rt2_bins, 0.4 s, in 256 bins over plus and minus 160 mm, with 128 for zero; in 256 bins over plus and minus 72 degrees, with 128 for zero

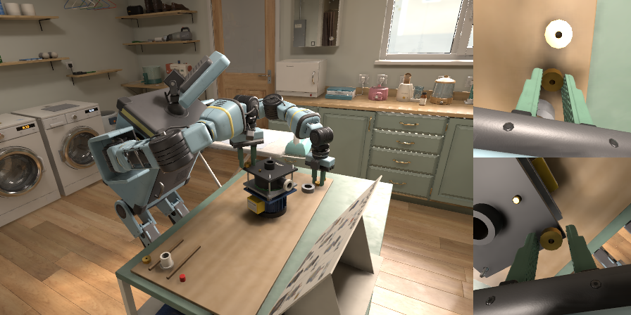R 455 -18 203, 0 0 -100, -63 -77 0, 34. L 634 275 28, 0 1 -100, 97 -25 -1, 25. Base. Camera 931 -845 633, -49 78 -39, 86 52 -5

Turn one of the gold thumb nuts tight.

0 128 128 128 128 129 219 176 128 128 128 128 128 128 231 128 128 128
